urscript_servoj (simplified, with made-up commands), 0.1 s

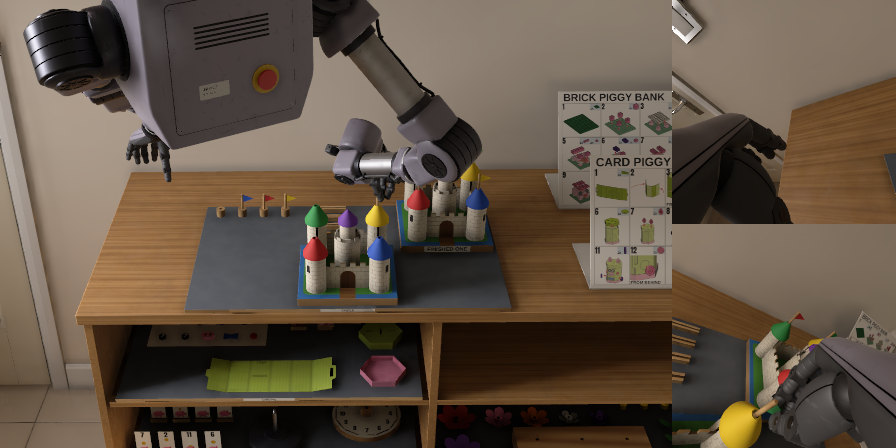R joints -43 26 113 -24 -64 89, 208 -473 194, -1 -7 -100, 49 -87 6, 0, tips 15 39 124, 21 54 125, 5 53 125, -12 43 56, -28 40 50. L joints 53 -23 8 136 33 -135, 615 -95 184, 0 0 -100, -100 0 0, 96, tips 15 12 123, 26 -105 124, 5 -106 125, -16 -106 122, -40 -102 103. Torso joints 709. Base. Camera -1355 562 1251, 74 -43 -52, -51 -86 -1
right: servoj([-0.7574, 0.4573, 1.9720, -0.4195, -1.1092, 1.5616])
right: rq_move(255)
right: set_thumb([0.015, 0.039, 0.124])
right: set_index([0.021, 0.054, 0.125])
right: set_middle([0.005, 0.053, 0.125])
right: set_ring([-0.012, 0.043, 0.056])
right: set_little([-0.028, 0.040, 0.050])
left: servoj([0.9272, -0.4076, 0.1399, 2.3795, 0.5829, -2.3495])
left: rq_move(0)
left: set_thumb([0.015, 0.012, 0.123])
left: set_index([0.026, -0.105, 0.124])
left: set_middle([0.005, -0.106, 0.125])
left: set_ring([-0.016, -0.106, 0.122])
left: set_little([-0.040, -0.102, 0.103])
set_torso([0.709])
set_base([0.000, 0.000, 0.0000])

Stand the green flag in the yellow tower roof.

right: rq_move(250)
right: set_thumb([0.015, 0.037, 0.124])
right: set_index([0.021, 0.055, 0.125])
right: set_middle([0.005, 0.054, 0.125])
set_base([0.000, 0.000, -0.0001])
